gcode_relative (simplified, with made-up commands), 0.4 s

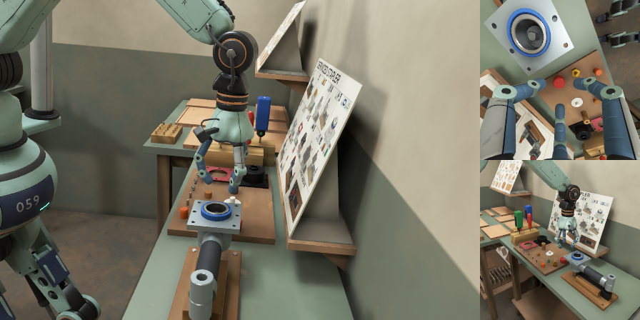R 520 68 154, -1 -1 -100, -71 70 0, 51, tips 0 -34 147, 29 17 147, -29 17 146. Base. Camera 747 -571 466, -28 89 -37, 94 33 8

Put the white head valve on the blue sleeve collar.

G91 G1 X-17.5 Y85.6 Z-37.7 A0.0 B0.0 C0.0 S34.6
M100 (thumb) 0.0 8.8 -0.4
M100 (index) -5.9 -4.4 -0.5
M100 (middle) 6.9 -4.5 -0.5
